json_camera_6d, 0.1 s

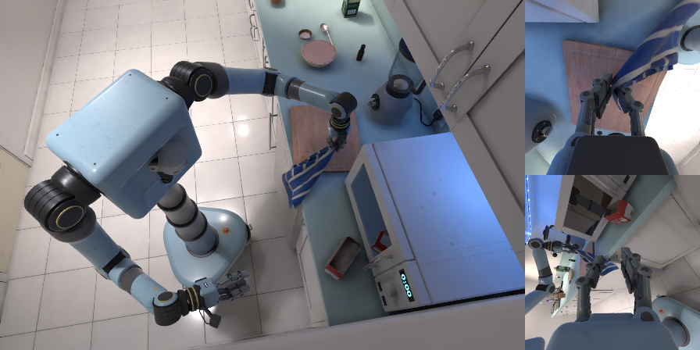R -53 312 930, 86 -17 48, -6 90 44, 30. L 276 -108 1190, 8 49 87, -99 15 1, 2. Camera 1147, -2 -45 -89
{"right": {"position": [-0.053, 0.312, 0.930], "rotation": [0.501, 0.409, -0.763, -0.065, 0.897, 0.438], "gripper": 0.030}, "left": {"position": [0.276, -0.108, 1.190], "rotation": [0.122, 0.857, -0.501, -0.989, 0.145, 0.008], "gripper": 0.002}}

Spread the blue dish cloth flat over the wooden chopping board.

{"right": {"position": [-0.053, 0.312, 0.930], "rotation": [0.501, 0.409, -0.763, -0.065, 0.897, 0.438], "gripper": 0.030}, "left": {"position": [0.280, -0.116, 1.193], "rotation": [0.122, 0.857, -0.501, -0.989, 0.147, 0.010], "gripper": 0.000}}
